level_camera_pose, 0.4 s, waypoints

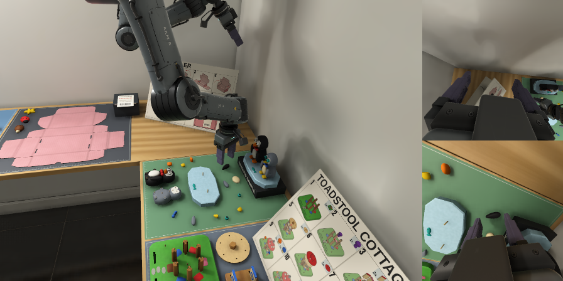R 88 684 828, 0 100 0, 70 0 71, 50. L 123 334 1204, 55 83 9, 15 0 -99, 94. Base. Camera 1514, 3 59 81, 100 -5 0
R522671457500600500570500571050 L531583551555583509515500401094 B500500500

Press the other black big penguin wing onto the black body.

R521680457
